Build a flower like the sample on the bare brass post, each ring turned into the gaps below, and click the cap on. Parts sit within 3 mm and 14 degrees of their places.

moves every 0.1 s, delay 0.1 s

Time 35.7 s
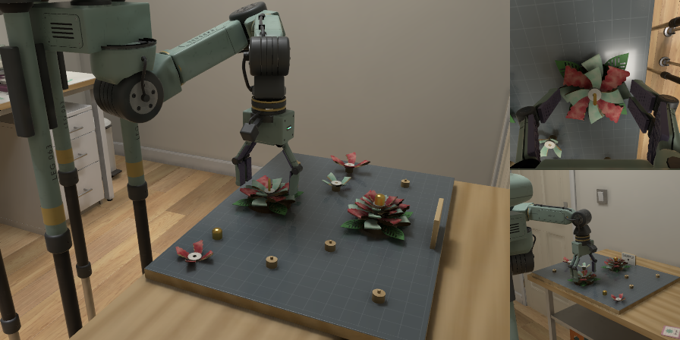C523 R501597461500600500414500550099e494532551

hold
hold
R502491502
R506483505500499500503
R516481514500498500500
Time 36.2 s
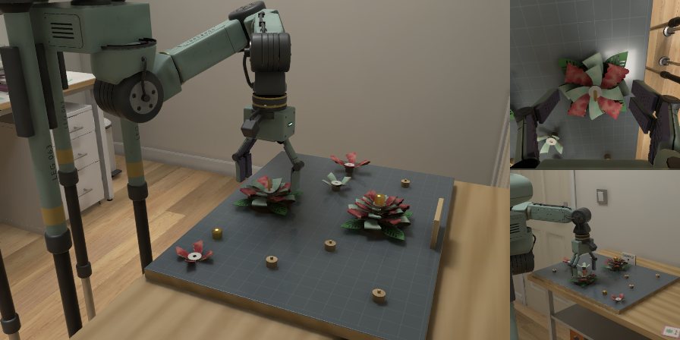C523 R502595462500600500413500550100e494532552

R527484523500497500500e485498515
R534490528500496500500e484501517
R536496530500496500500e487505514
R537499531500495500500
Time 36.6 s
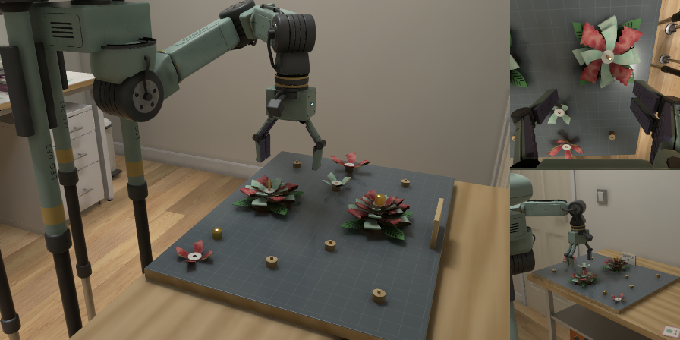C523 R514589472500600500411500546102e488531558

R538500532501495499500
R538500532501495499500
R537500531500494500500
R537501532500495499500e496503504
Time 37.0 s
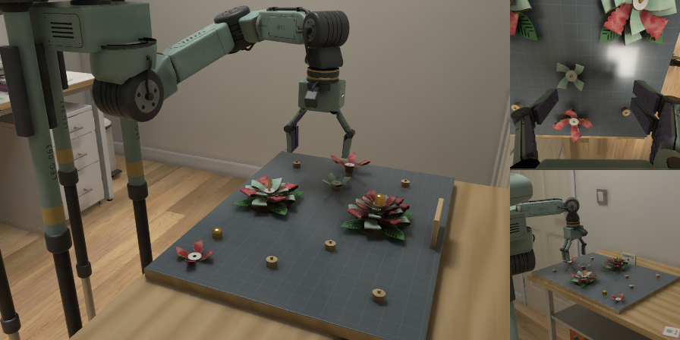C523 R531589486499600500408500539103e484535563

R537504531501496499500e498501502
R534508528501496499500
R528514522500496499500
R517516513
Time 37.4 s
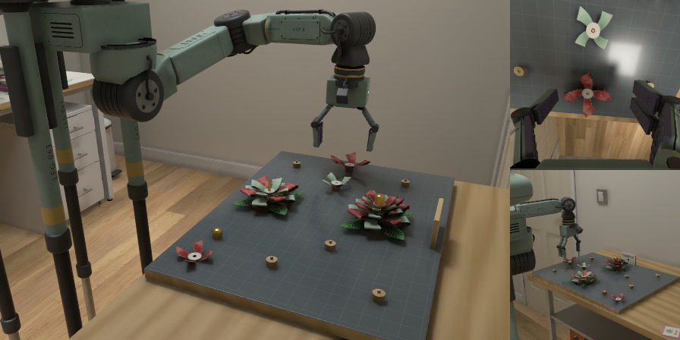C523 R546591499499600500405500532102e483538564

R506514504
R501508500
hold
hold
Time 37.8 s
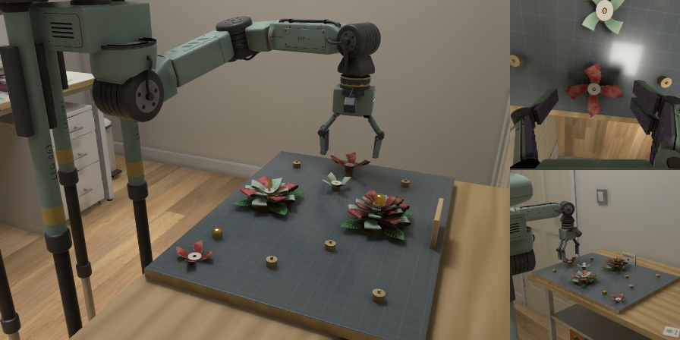C523 R549596502500600500405500531103e484541564

R500500500
R500501500
R500505499500501500500
R501510498
R501509498500501500500
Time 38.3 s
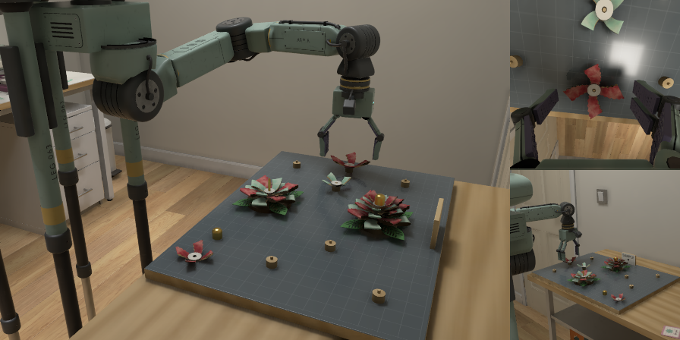C523 R549598501500600500405500532102e484542564

R500506499
hold
hold
R500500500500500500479
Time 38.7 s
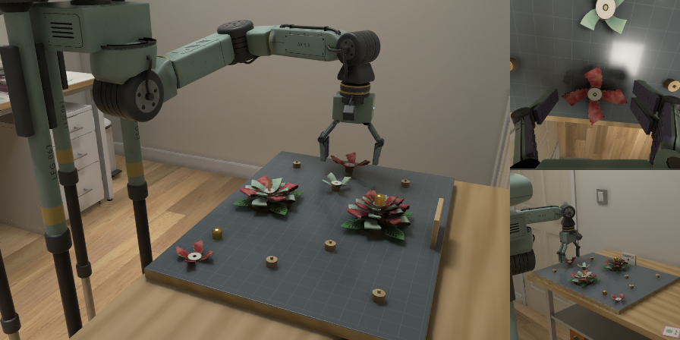C523 R549600501500600500405500533103e485543564

hold
hold
hold
hold
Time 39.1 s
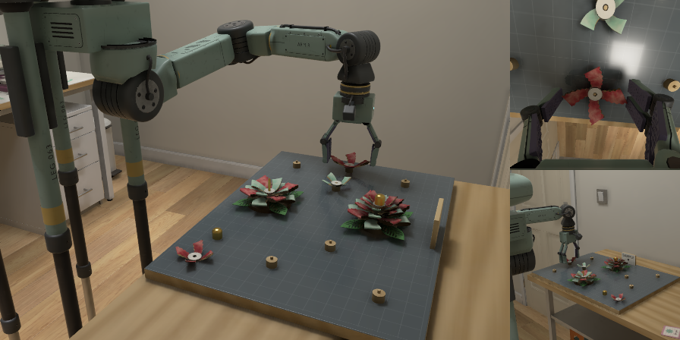C523 R549600501500600500405500533091e485543564

hold
hold
hold
hold
